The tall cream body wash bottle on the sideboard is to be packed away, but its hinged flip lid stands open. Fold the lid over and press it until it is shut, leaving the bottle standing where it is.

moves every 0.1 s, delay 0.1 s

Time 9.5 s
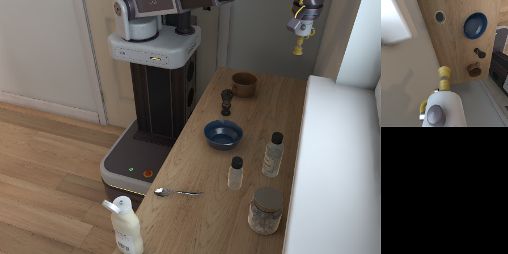C540 R567602449500600500406500533040e552563467

hold
R495501496
R487503489
R474506478
R464509468
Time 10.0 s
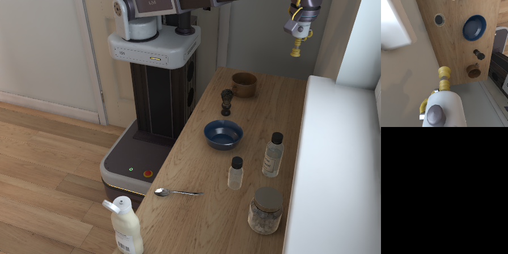C540 R563604445500600500406500533040e548564463

R457510461
R455510460
R454510460
R453511460
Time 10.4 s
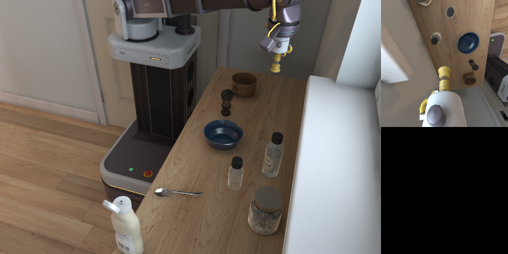C540 R546607430500600500406500533040e533567450

R454511459
R454511459
R455510460
R454510459
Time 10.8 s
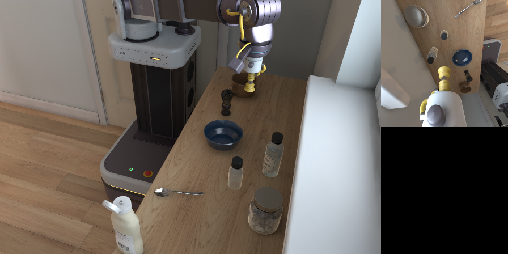C540 R528612415500600500406500533040e518571436

R455510460
R454511460
R454511460
R454510460
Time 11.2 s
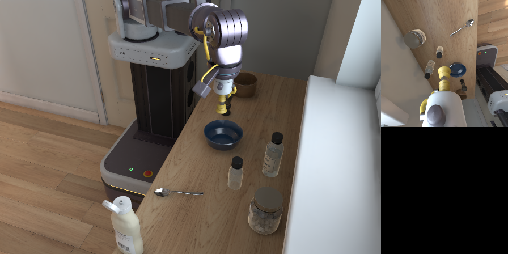C540 R510616399500600500406500533040e503574422

R455510460
R454511460
R455511460
R455511460
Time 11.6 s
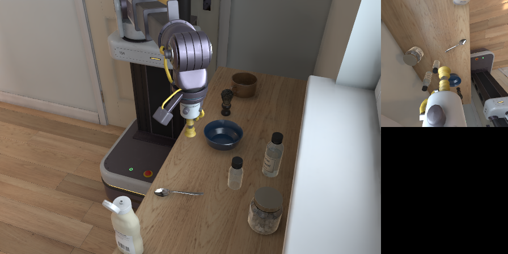C540 R495620386500600500406500533040e491577411

R455510459
R454511459
R454511460
R455510461
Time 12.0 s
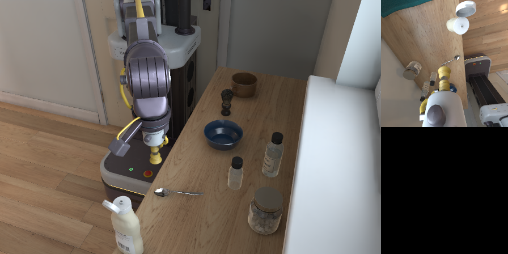C540 R475624368500600500406500533040e472581393

R454510460
R454511459
R460510465
R468507472
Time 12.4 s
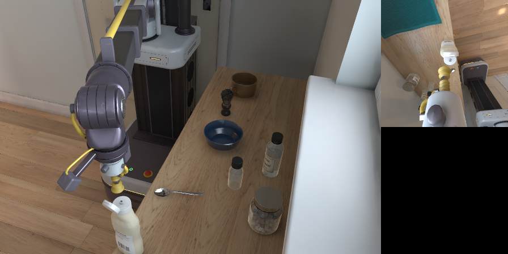C540 R460628355500600500406500533040e460583381

R481504483
R491502492
hold
hold
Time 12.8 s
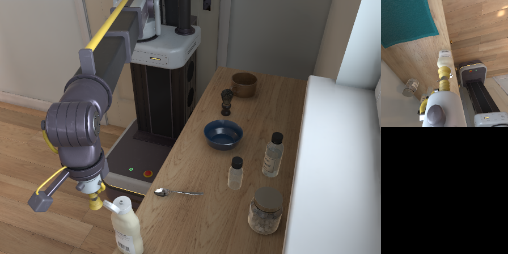C540 R453629349500600500406500533040e452585374

hold
R500501501
R500510502
R499521504
R500527503
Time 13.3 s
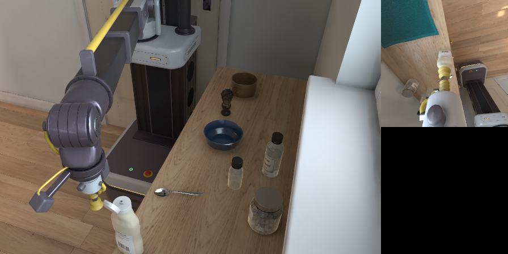C540 R453632350500600500406500533040e452586374

R500525503
R502517503
R503510506
R505500508
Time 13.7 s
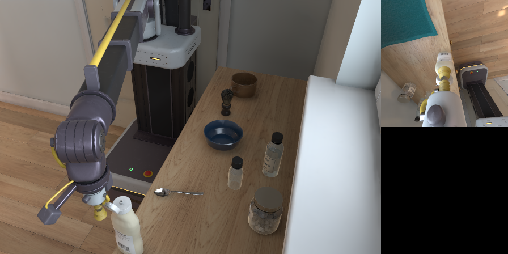C540 R453640351500600500406500533040e452594375

R505494509
R506491509
R506493510
R507496511
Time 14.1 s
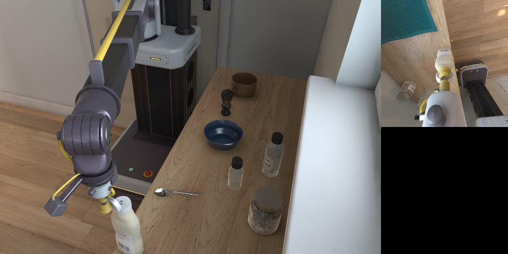C540 R455638354500600500406500533040e454594379

R507499512
R507502512
R507504511
R506507510
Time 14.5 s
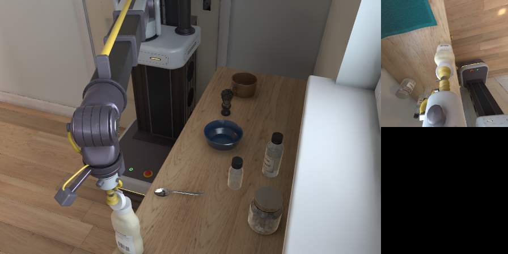C540 R458638359500600500406500533040e457593383

R506508509
R505510508
R504511507
R502513505
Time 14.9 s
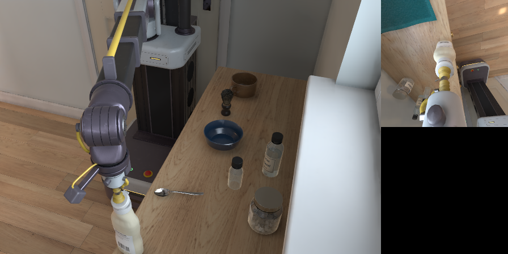C540 R461642362500600500406500533040e459597387

R501513502
R501514500
R500515500
R500516500
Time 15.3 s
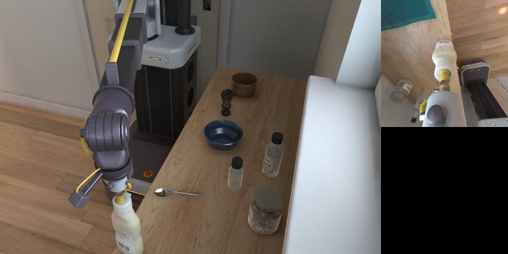C540 R461645363500600500406500533040e459600388

R500518499
R500518499
hold
hold
R500508499
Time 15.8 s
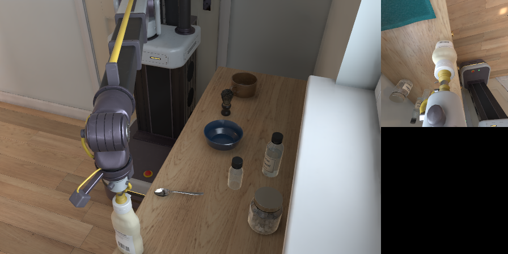C540 R461646363500600499406500533040e459601387

R500497499
R500483499
R500469500
R500459500
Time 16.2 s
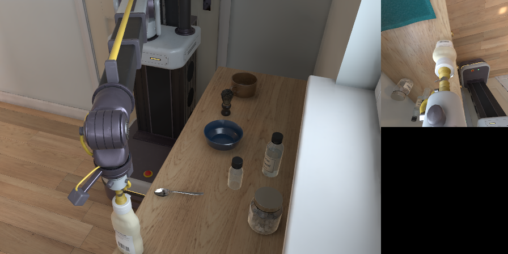C540 R461640363500600500406500533040e459595388

R500457500
R500463500
R500474500
R500486500
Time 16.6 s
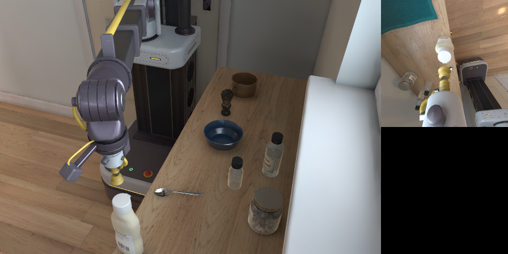C540 R461626363500600500406500533040e459583387

hold
hold
hold
hold
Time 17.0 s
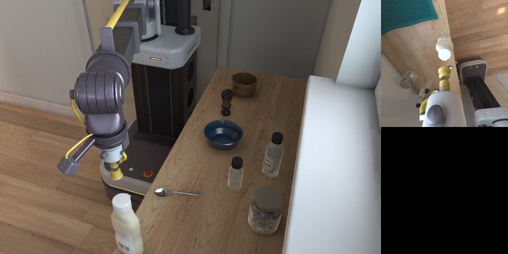C540 R461625363500600500406500533040e459581387

hold
hold
hold
hold
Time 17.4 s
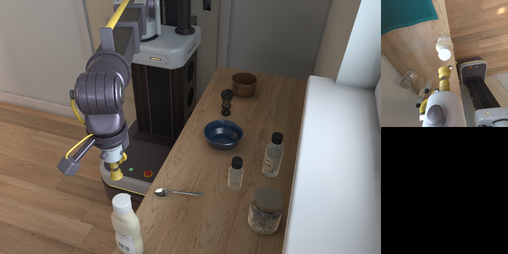C540 R461625363500600500406500533040e459581387

hold
hold
hold
hold
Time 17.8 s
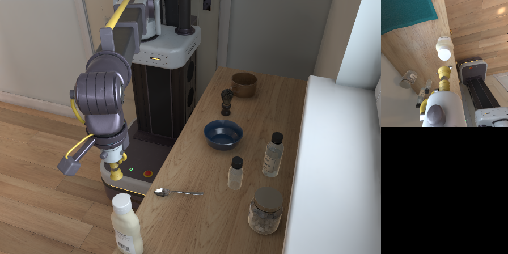C540 R461625363500600500406500533040e459581387

done
